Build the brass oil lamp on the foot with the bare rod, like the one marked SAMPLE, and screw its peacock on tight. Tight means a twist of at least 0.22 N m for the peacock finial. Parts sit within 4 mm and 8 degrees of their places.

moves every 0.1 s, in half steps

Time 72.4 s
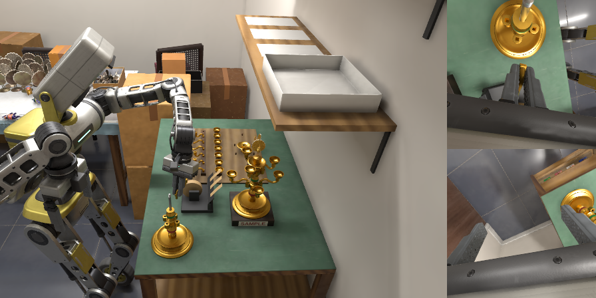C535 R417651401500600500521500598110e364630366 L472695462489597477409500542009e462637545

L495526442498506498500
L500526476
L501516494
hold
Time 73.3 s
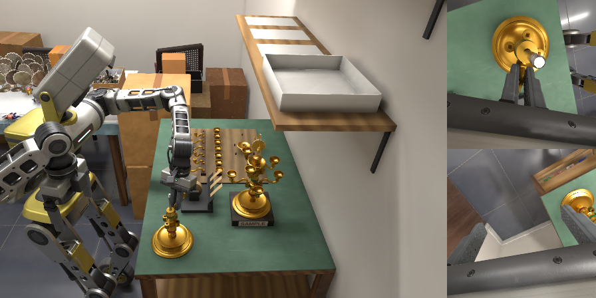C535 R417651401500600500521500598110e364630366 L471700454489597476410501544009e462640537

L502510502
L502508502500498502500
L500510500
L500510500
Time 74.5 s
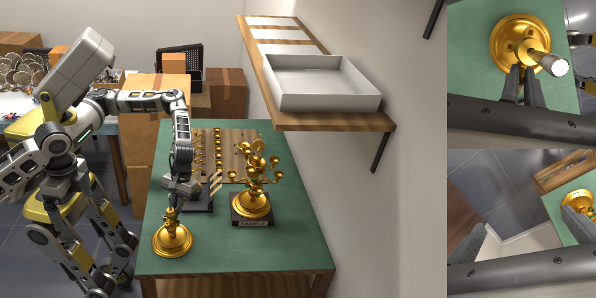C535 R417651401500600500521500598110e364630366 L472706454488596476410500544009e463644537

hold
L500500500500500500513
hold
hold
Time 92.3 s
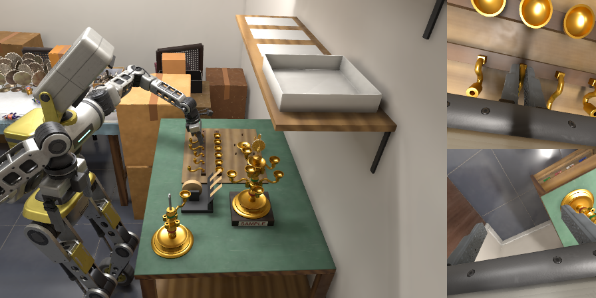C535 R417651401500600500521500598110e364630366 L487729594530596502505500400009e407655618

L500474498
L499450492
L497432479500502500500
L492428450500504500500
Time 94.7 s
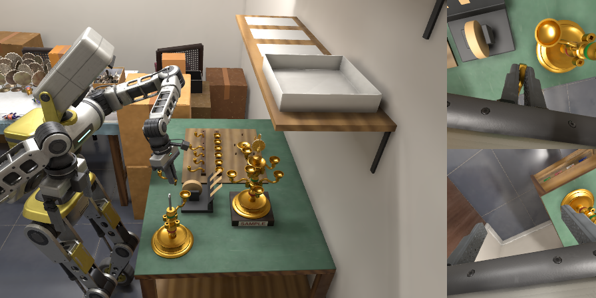C535 R417651401500600500521500598110e364630366 L467693477524596490461501408009e459629553

L482506390500510500500e504506393
L483514396500508500500e497512396
L483522408e493516412
L490526441498502500500
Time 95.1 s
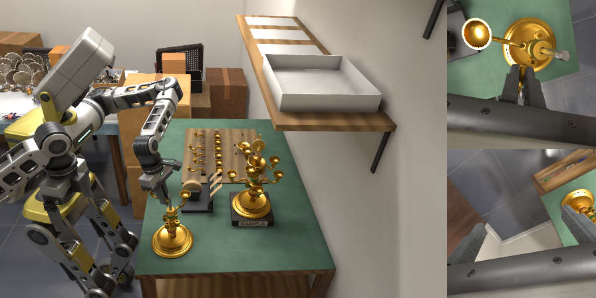C535 R417651401500600500521500598110e364630366 L462696454524597489456501410009e459631531

L496528475
L501518494
hold
hold
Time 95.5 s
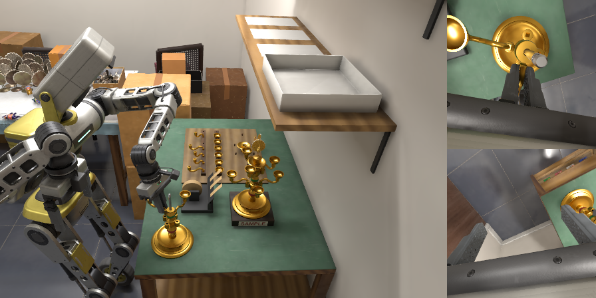C535 R417651401500600500521500598110e364630366 L462700451524596488456500410009e459633527

hold
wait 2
L502498502
hold
hold
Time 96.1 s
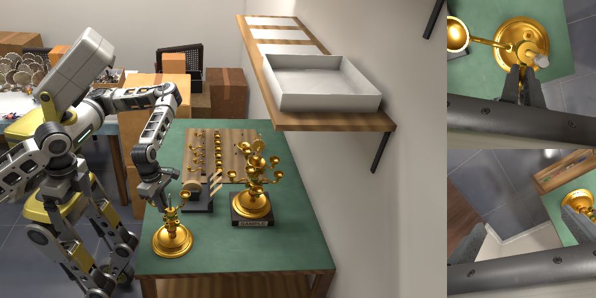C535 R417651401500600500521500598110e364630366 L462700451524596488456500410009e459633528

hold
L500502500
L498506500
L496510499502502502500
L498510500
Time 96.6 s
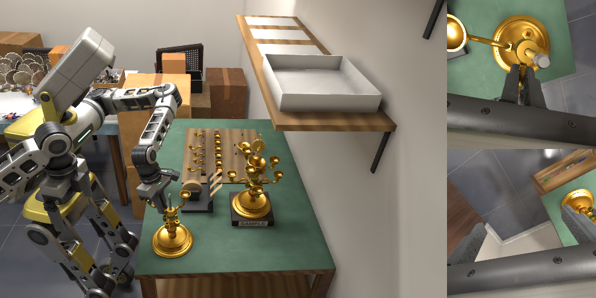C535 R417651401500600500521500598110e364630366 L462701451523597489455500411009e459634527

L500510500
L500510500
L498510500
L500510500
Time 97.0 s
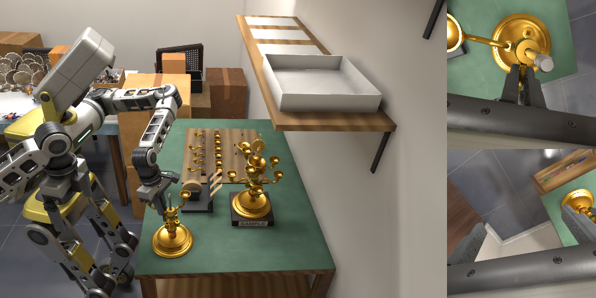C535 R417651401500600500521500598110e364630366 L462703451523597489455500411009e459635527

L500510500
L500510500
L500510500
L500508500
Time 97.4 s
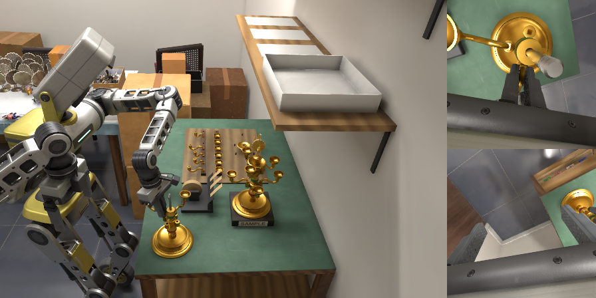C535 R417651401500600500521500598110e364630366 L462705451523597489455500411009e459636526

L500504500
L500502500
hold
hold
hold
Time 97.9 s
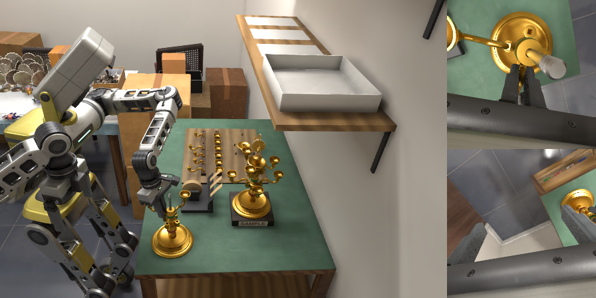C535 R417651401500600500521500598110e364630366 L462706451523597489455500411009e459636526

L502500502500504500500
L504500503500512500500
L505500505500522500500
L507500507500534500500
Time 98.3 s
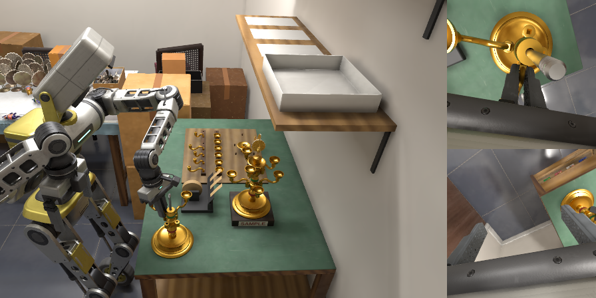C535 R417651401500600500521500598110e364630366 L462706451522597487447500415009e460637528

L509500510500546500500
L510500512500556500500
L512500512500562500500
L514500511500566500500
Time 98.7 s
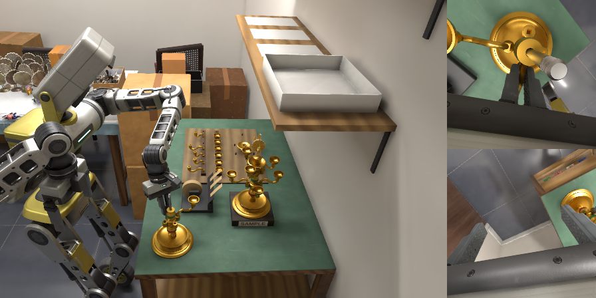C535 R417651401500600500521500598110e364630366 L464706454513597478415500447009e462639536

L517500507500566500500
L517500505500566498500
L518500503500566498500
L516500503500566500500
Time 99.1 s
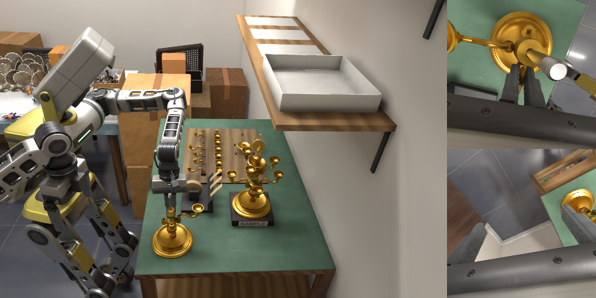C535 R417651401500600500521500598110e364630366 L467706455503597475401500487009e463644540

L518500499500564500500
L516500499498562498500
L513500496498552498500
L511500496500542498500
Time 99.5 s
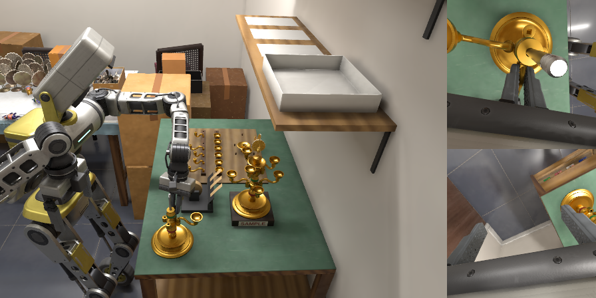C535 R417651401500600500521500598110e364630366 L471706455492597475405500531009e463648539

L507500497500528498500
L504502499500518500500
hold
hold
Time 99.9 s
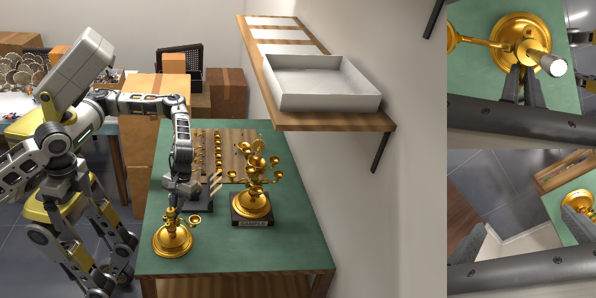C535 R417651401500600500521500598110e364630366 L472706454488597477411500545009e463649538

hold
L500500500500500500513
hold
hold
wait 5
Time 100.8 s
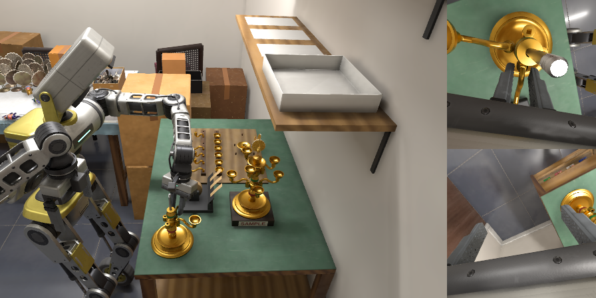C535 R417651401500600500521500598110e364630366 L472706454488597477411500545022e463649538

L500500498
hold
hold
hold
L499488504
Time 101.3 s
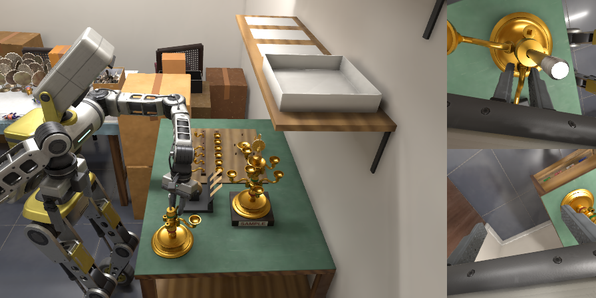C535 R417651401500600500521500598110e364630366 L472706454488597477411500545022e463649537

L502474511
L509458532
L515454555500498500531e499468553
L521466581500494500500e497476579
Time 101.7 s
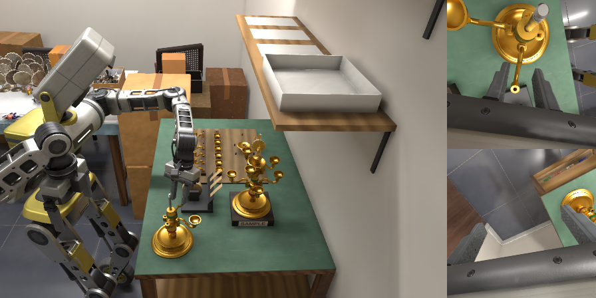C535 R417651401500600500521500598110e364630366 L474697463489597476410500544048e463645544

L522484599500490500500
L521496607498486502500
L521500607498482502500
L521504607498482502500
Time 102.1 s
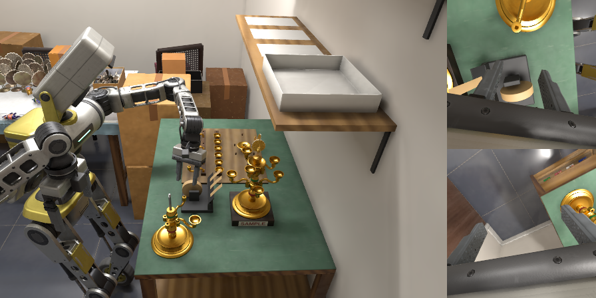C535 R417651401500600500521500598110e364630366 L478696483491596474406501535053e460644566

L523506607498482502500
L523506607498480502500
L521506607500480502500
L521508605500480500500e451506577
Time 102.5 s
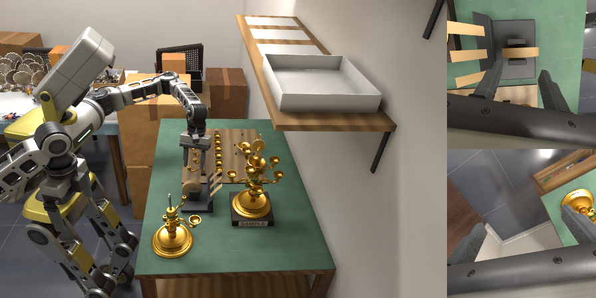C535 R417651401500600500521500598110e364630366 L483697506494596471402500521053e452647585

L521510605498480500500e448506570
L523510607498480502500e444508566
L521512607498482502500e443510559
L521512607498482500500e445510552
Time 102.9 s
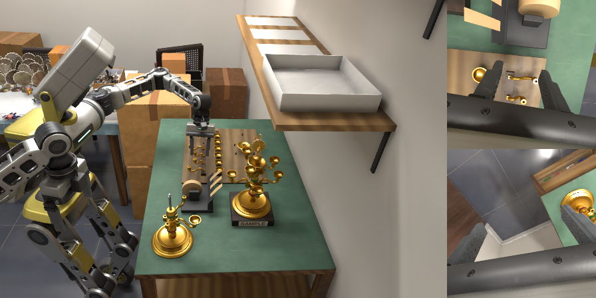C535 R417651401500600500521500598110e364630366 L488700532499595468400500505053e440649600

L523514605498480500500e448510544
L523516605498480500500e451508536
L521516607498480500500
L521516607498480500500
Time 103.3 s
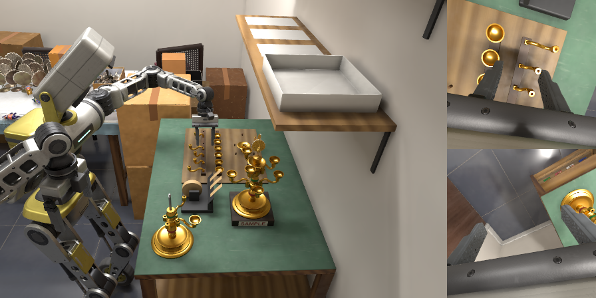C535 R417651401500600500521500598110e364630366 L493703555504594466401500490053e429651608

L521516605498480500500
L521518605498480500500
L523520605498480500500
L523520605498480500500
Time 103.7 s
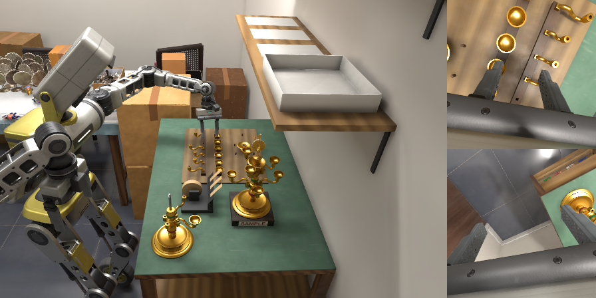C535 R417651401500600500521500598110e364630366 L498707578509593465403500475053e423652612

L523522605498480500500
L521526605498482500500
L521530603498484498500
L521534593500490498500
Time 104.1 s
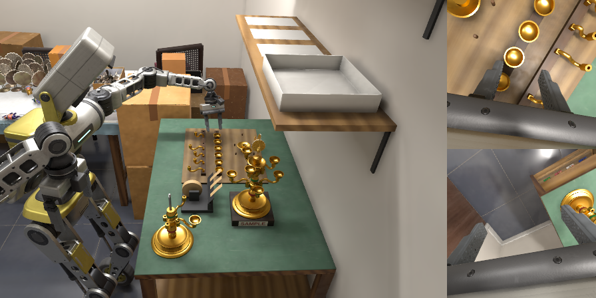C535 R417651401500600500521500598110e364630366 L502713600514593465407500463053e423654612

L519536580500494500500
L514536551500496500500
L507530521
L503516505
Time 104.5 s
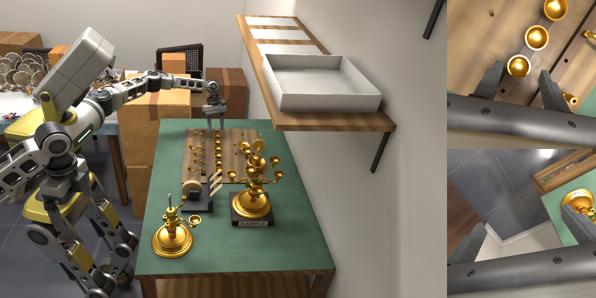C535 R417651401500600500521500598110e364630366 L504720609515593465408500461053e428656609

hold
L500502500
hold
hold
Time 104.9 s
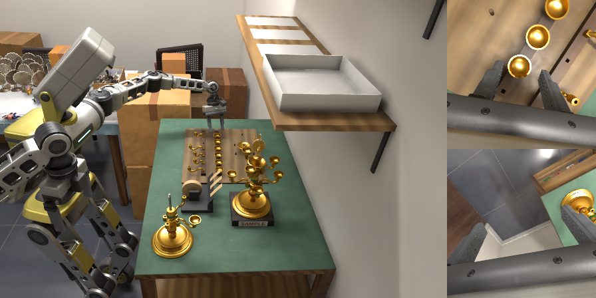C535 R417651401500600500521500598110e364630366 L505720609515593465408500461053e428657609

L502508498
L505518497
L505528495e509502493
L503534494
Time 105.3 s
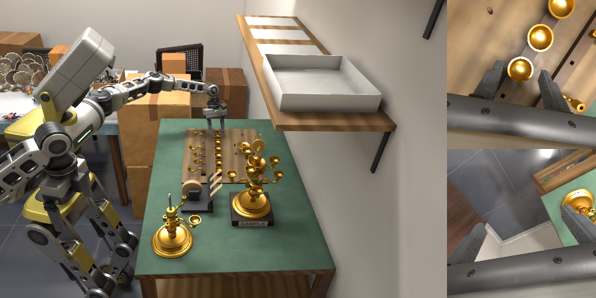C535 R417651401500600500521500598110e364630366 L505725608515593465408500461053e430657608

L503528496
L503522496
hold
L500502500
